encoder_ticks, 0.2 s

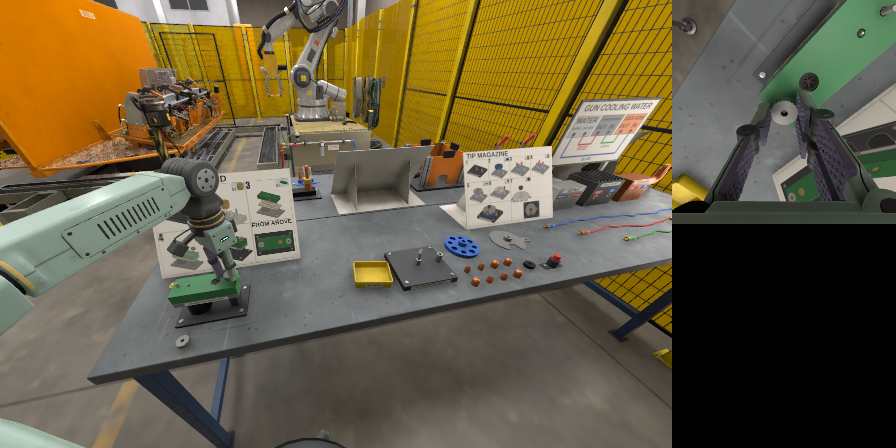R joints -71 113 84 103 66 90 -164, 685 132 121, 0 0 -100, 76 65 0, 25. Torso joints 606. Base. Camera 241 -23 533, 79 -22 -57, -26 -96 0
1237,3335,3001,3218,2799,3077,185,25,606,0,0,2048

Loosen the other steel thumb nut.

1237,3335,3001,3218,2799,3077,185,35,606,0,0,2048
